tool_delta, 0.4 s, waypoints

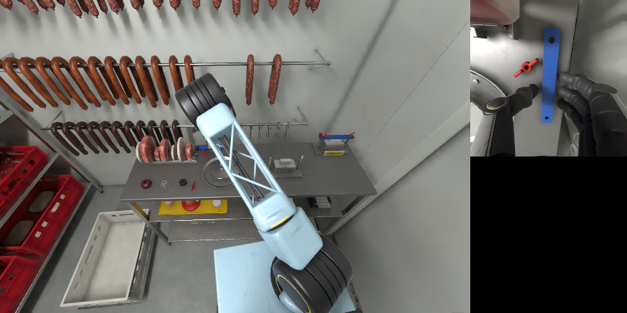R -145 828 802, 1 100 2, -2 -2 100, 36, tips 0 -31 176, 30 29 178, 0 29 178, -30 29 178. Camera 856, 0 76 65, 100 0 0

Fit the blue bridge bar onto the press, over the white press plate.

R506500506500500500487t500510497i500495499m500495499r500496499
